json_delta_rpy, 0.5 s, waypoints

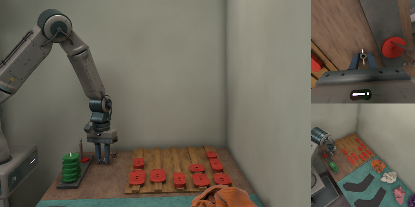R 424 207 16, -1 0 -100, -93 36 1, 25. Base. Camera 648 -1321 478, -1 99 -16, 100 0 -3

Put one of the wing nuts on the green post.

{"arm": {"position": {"x": -0.2, "y": -0.4, "z": 18.4}, "rotation": {"roll": 0.2, "pitch": -0.1, "yaw": 1.5}, "grip": 0.09}, "base": {"forward": -0.1, "left": 0.0, "turn_left": 0.0}}
